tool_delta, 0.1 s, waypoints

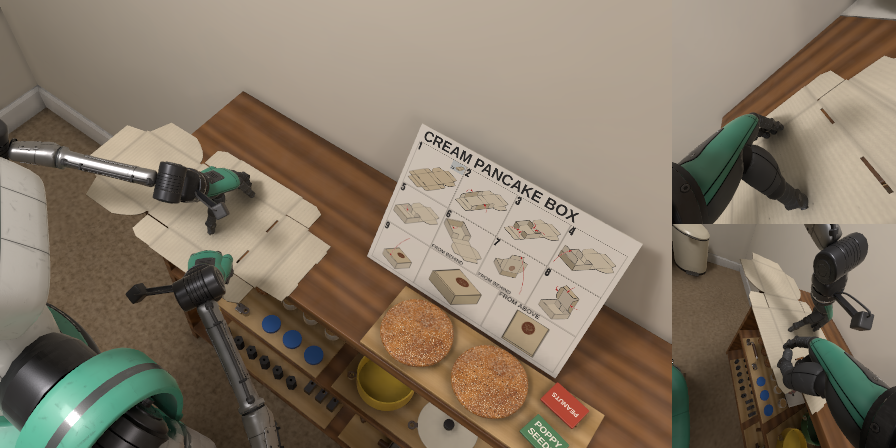R -236 1121 620, 0 100 -1, -13 1 99, 0, tips 33 78 94, 29 110 121, 5 40 64, -10 38 59, -22 37 55. L -220 1174 845, 2 100 2, -60 2 -80, 96, tips 15 13 122, 21 -106 124, 4 -108 125, -13 -107 122, -28 -104 102. Base. Camera 1948, 0 82 57, 100 0 0

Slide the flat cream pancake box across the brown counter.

R499501500500500500500i500500500m500500501r500499500l501500501 L499509512499500500494t496494501i500500500m500524501 B500500500
